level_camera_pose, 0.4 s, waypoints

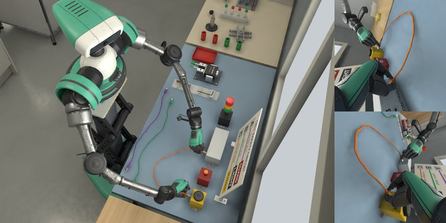R 114 1632 626, 49 86 -15, 29 0 96, 1, tips 16 35 124, 17 59 126, 7 45 63, -10 43 55, -22 42 50. L 208 1633 872, 48 85 -20, 39 0 92, 1, tips 16 -36 124, 16 -59 126, 7 -45 62, -10 -44 56, -22 -42 50. Base. Camera 1681, 1 82 57, 100 -2 0
R529908406549586485529500596001t500500500i500500500m500500500r500500500l500500500 L552908468548585480539500592001t500500500i500500500m500500500r500500500l500500500 B500500500

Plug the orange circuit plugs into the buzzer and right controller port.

R531908405549586485530500596000t502524490i504476489l501500500 L554909468548585480539500592000t501479492i504523491m500500499
